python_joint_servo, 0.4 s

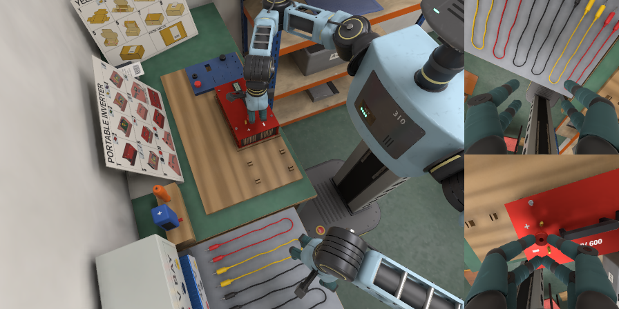R joints 62 69 -57 132 -94 101 -15, 362 -238 121, 0 0 -100, -27 -96 0, 15, tips 18 -16 130, 19 16 130, -19 7 127, -19 -6 127. L joints 110 63 -99 116 -78 94 -12, 419 242 183, 0 0 -100, 43 -90 0, 66, tips 18 41 131, 19 -41 131, -19 -41 131, -19 41 131. Torso joints 681. Base. Camera 578 235 896, -10 -43 -90, -93 36 -6
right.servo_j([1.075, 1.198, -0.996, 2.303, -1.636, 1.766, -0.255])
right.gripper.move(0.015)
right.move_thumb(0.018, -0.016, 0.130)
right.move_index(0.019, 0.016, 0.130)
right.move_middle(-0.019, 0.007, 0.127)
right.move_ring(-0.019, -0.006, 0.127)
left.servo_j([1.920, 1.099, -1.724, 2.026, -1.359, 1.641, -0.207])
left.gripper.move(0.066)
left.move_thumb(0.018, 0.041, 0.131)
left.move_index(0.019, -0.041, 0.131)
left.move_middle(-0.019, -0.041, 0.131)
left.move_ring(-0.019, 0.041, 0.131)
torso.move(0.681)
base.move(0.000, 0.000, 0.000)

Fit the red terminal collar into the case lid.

right.servo_j([1.072, 1.188, -1.000, 2.255, -1.642, 1.761, -0.293])
right.gripper.move(0.001)
right.move_thumb(0.018, -0.008, 0.127)
right.move_index(0.019, 0.002, 0.124)
right.move_middle(-0.019, 0.004, 0.125)
right.move_ring(-0.019, -0.003, 0.125)
left.move_thumb(0.018, 0.042, 0.131)
